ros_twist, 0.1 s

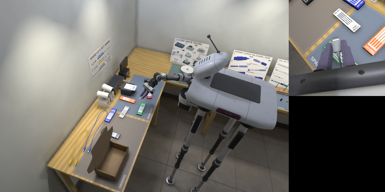R 623 3 158, 32 66 -68, 90 -44 0, 19. Base. Camera 148 1035 1276, 29 -65 -70, -89 -45 6

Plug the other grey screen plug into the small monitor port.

twist: {linear: {x: 0.067, y: -0.288, z: 0.000}, angular: {x: -0.01, y: 0.03, z: -0.94}}
gripper: {position: 0.000}
cmd_vel: {linear: {x: 0.000, y: 0.000}, angular: {z: 0.00}}
